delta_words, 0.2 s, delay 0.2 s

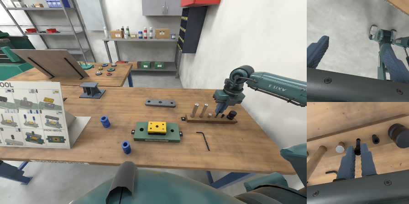R 351 394 378, 0 100 1, 100 0 -7, 11. L -433 340 68, 0 100 0, 98 0 22, 97. Base. Head -13 41. Camera 474, 0 66 75, 100 0 0

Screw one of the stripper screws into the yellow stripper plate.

R left 26 up 38 near 20 ccw 7 close 11 L right 0 B500500500 E500500
